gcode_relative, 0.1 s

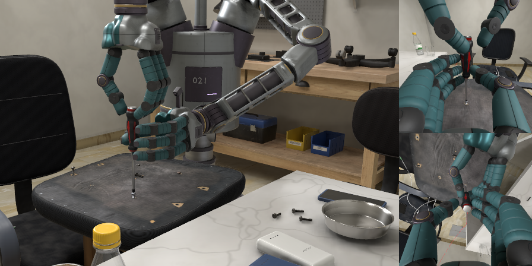R 821 -247 217, 1 0 -100, 37 93 1, 37, tips 0 -34 231, 37 30 234, 0 31 235, -37 32 235. L 827 -239 124, 74 -67 -1, -67 -74 0, 18, tips 0 26 232, 37 -26 234, 0 -20 235, -37 -15 234. Camera 2074 -178 461, -97 8 -25, 8 100 1

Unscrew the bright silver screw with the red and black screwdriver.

T1 G91 G1 X1.5 Y2.8 Z0.5 A0.3 B0.5 C-11.3 S36.0
T2 G91 G1 X0.0 Y-0.1 Z0.0 A0.0 B0.0 C0.0 S2.8
